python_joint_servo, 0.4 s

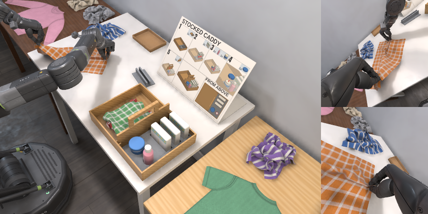R joints 117 24 -113 76 97 -42 20, 654 -61 882, 1 0 -100, 83 55 1, 0, tips 15 38 125, 24 49 125, 6 50 125, -10 43 56, -22 42 51. L joints 127 38 -85 131 84 -94 92, 399 94 997, 0 0 -100, -100 0 0, 0, tips 13 -43 124, 22 -42 123, 6 -51 127, -10 -43 56, -22 -42 51. Torso joints 177. Base. Camera 148 -1125 1805, 42 50 -76, 78 -63 1
right.servo_j([2.044, 0.415, -1.980, 1.332, 1.692, -0.741, 0.356])
right.gripper.move(0.000)
right.move_thumb(0.015, 0.038, 0.125)
right.move_index(0.024, 0.049, 0.125)
right.move_middle(0.006, 0.050, 0.125)
right.move_ring(-0.010, 0.043, 0.056)
right.move_little(-0.022, 0.042, 0.051)
left.servo_j([2.215, 0.669, -1.478, 2.288, 1.461, -1.647, 1.604])
left.gripper.move(0.000)
left.move_thumb(0.013, -0.043, 0.124)
left.move_index(0.022, -0.042, 0.123)
left.move_middle(0.006, -0.051, 0.127)
left.move_ring(-0.010, -0.043, 0.056)
left.move_little(-0.022, -0.042, 0.051)
torso.move(0.177)
base.move(0.000, 0.000, 0.000)

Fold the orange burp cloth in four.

right.servo_j([2.110, 0.473, -1.966, 1.381, 1.702, -0.817, 0.382])
right.move_thumb(0.020, 0.076, 0.104)
right.move_index(0.018, 0.031, 0.116)
right.move_middle(0.005, 0.033, 0.115)
right.move_ring(-0.010, 0.044, 0.055)
right.move_little(-0.021, 0.041, 0.051)
left.servo_j([2.194, 0.631, -1.496, 2.289, 1.422, -1.638, 1.645])
left.move_thumb(0.021, -0.080, 0.103)
left.move_index(0.018, -0.031, 0.117)
left.move_middle(0.004, -0.029, 0.113)
left.move_little(-0.021, -0.042, 0.051)
